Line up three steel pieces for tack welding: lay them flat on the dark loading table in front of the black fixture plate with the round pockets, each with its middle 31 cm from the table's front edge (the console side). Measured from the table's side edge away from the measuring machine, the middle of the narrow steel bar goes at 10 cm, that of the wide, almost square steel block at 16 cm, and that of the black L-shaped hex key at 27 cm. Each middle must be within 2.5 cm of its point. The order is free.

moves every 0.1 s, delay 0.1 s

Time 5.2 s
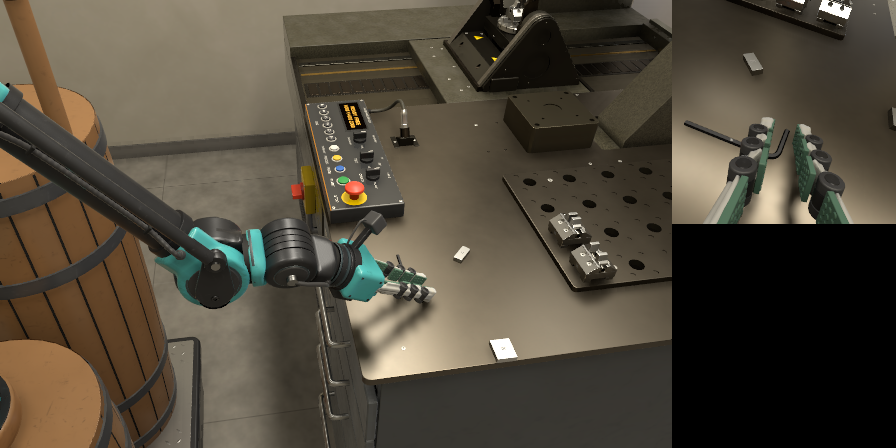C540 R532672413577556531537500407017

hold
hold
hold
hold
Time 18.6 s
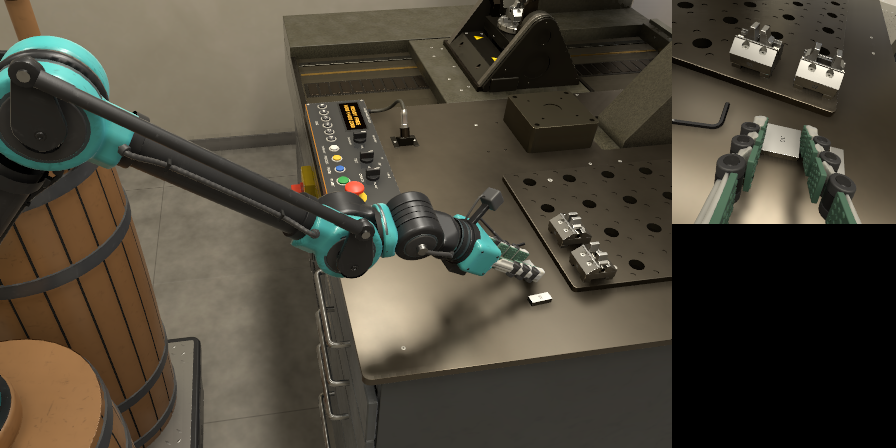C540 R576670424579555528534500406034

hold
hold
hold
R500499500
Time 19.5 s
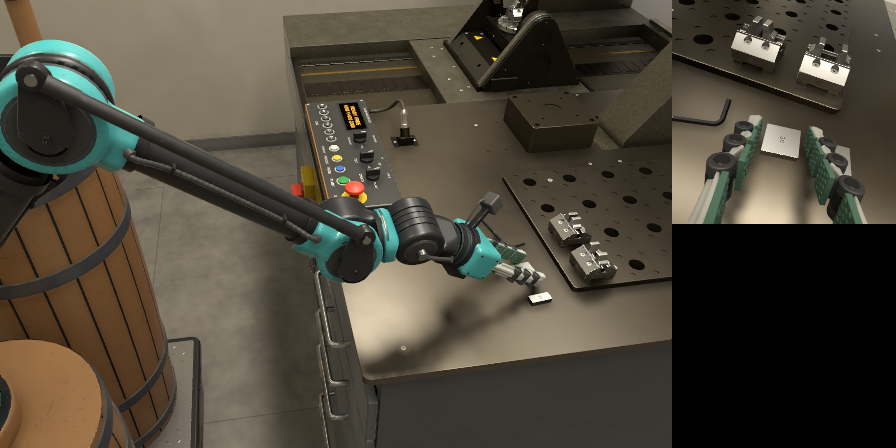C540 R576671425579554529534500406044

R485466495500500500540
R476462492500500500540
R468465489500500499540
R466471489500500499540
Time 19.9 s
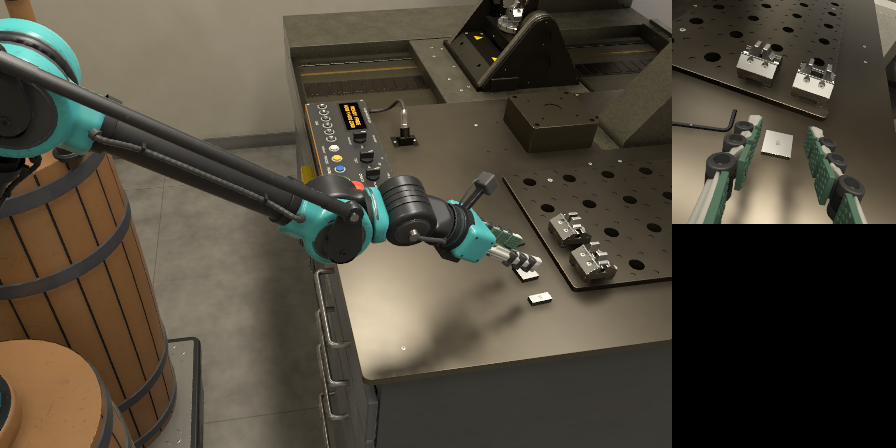C540 R569657422579555529534500406049

R472480491500500500540
R481487494500500500540
R490494496500500500535
hold
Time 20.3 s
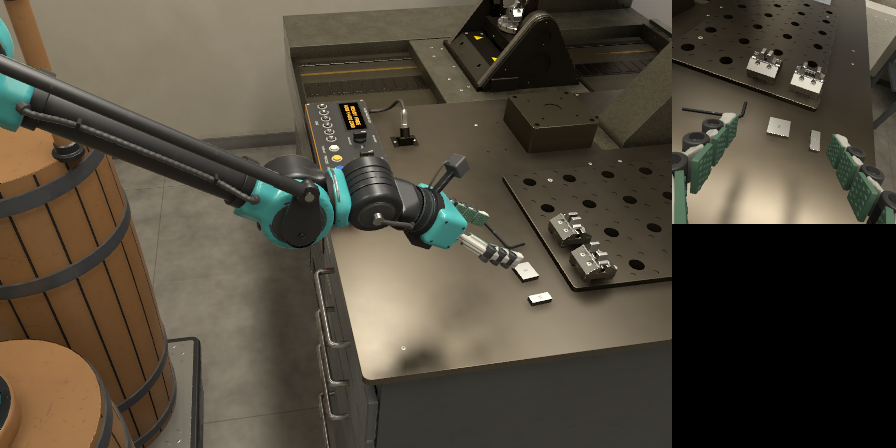C540 R559650419579554529534500406094

hold
hold
hold
hold
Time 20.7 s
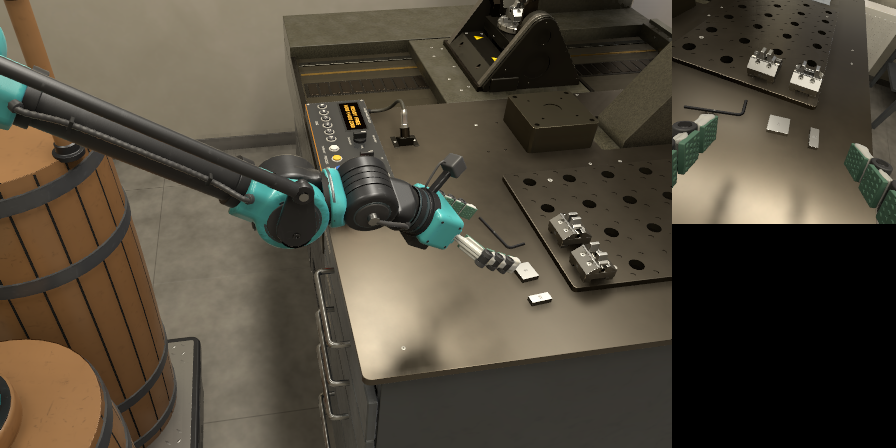C540 R558650418579555529534500406116

hold
hold
hold
hold
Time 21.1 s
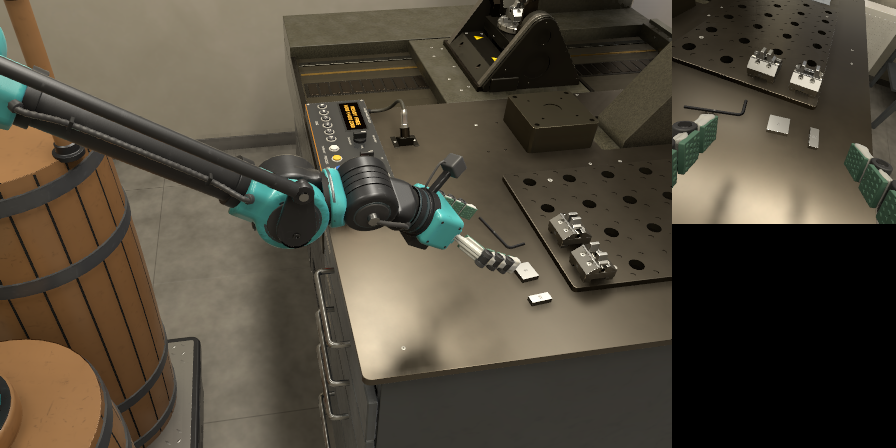C540 R558650418579555529534500406116

hold
hold
hold
hold
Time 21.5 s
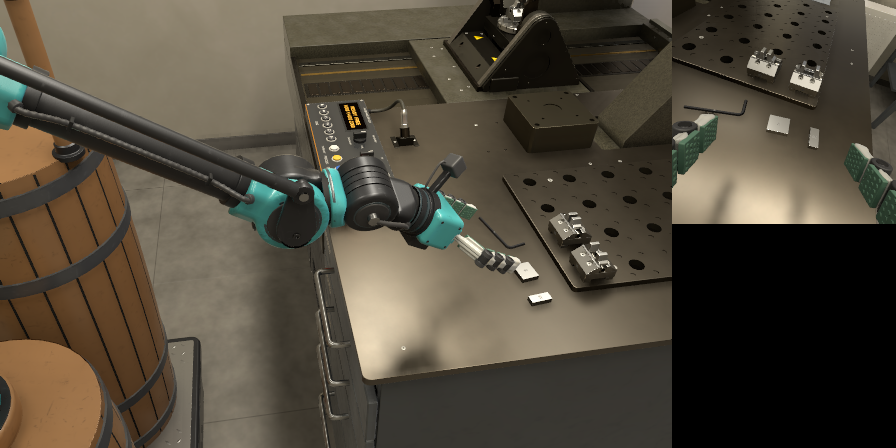C540 R558650418579555529534500406116

done
